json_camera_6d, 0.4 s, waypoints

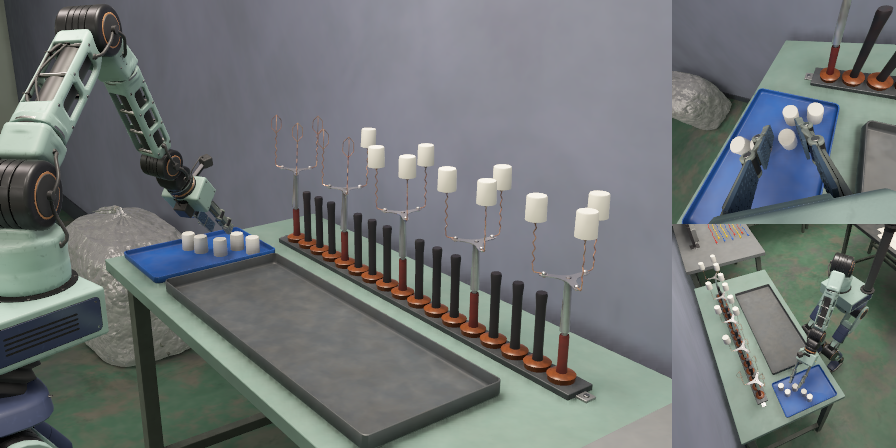R -283 2 1935, 30 47 83, 92 11 -39, 40. Base. Camera 696, -2 -95 -32
{"arm": {"position": [-0.283, 0.002, 1.935], "rotation": [0.273, -0.877, 0.395, 0.915, 0.109, -0.388], "gripper": 0.040}, "base": [0.000, 0.000, 0.000]}

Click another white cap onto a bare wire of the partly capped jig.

{"arm": {"position": [-0.283, 0.038, 1.947], "rotation": [0.273, -0.880, 0.388, 0.915, 0.114, -0.386], "gripper": 0.040}, "base": [0.000, 0.000, 0.000]}
